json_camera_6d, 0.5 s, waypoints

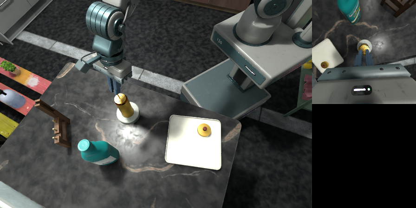R -136 -48 567, -10 63 77, -83 -48 29, 9. Camera 700, -7 -43 -90
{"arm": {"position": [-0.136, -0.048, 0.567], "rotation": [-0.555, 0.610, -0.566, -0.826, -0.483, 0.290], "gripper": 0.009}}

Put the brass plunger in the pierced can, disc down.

{"arm": {"position": [-0.132, -0.023, 0.621], "rotation": [-0.555, 0.609, -0.567, -0.826, -0.483, 0.289], "gripper": 0.000}}
